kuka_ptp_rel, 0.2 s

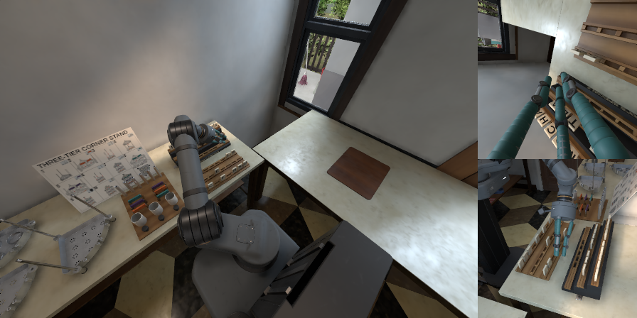R joints -38 61 64 67 -77 51 -48, 640 -298 131, 7 -71 -70, -82 36 -44, 26. Torso joints 773. Base. Camera -2 119 823, 49 -42 -76, -65 -76 0

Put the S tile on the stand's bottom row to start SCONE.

PTP_REL {A1 -8.15, A2 10.32, A3 -2.29, A4 8.21, A5 -5.17, A6 -3.12, A7 6.89}
